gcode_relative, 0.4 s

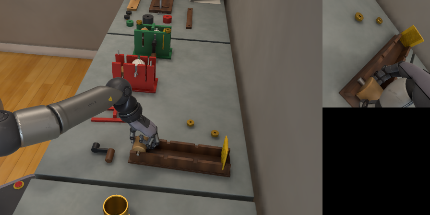R 441 -402 845, -16 13 -98, 75 -63 -21, 35, tips 13 15 104, 20 62 105, 6 62 105, -9 34 53. Base. Camera 129 -965 1515, 43 64 -64, 85 -53 4

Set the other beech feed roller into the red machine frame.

G91 G1 X2.1 Y2.5 Z40.2 A-0.2 B-0.5 C0.0 S19.3
M100 (thumb) -0.8 1.2 0.0
M100 (index) -0.1 -2.3 -1.1
M100 (middle) -0.7 -2.3 -1.3
M100 (ring) 0.0 0.0 -1.5
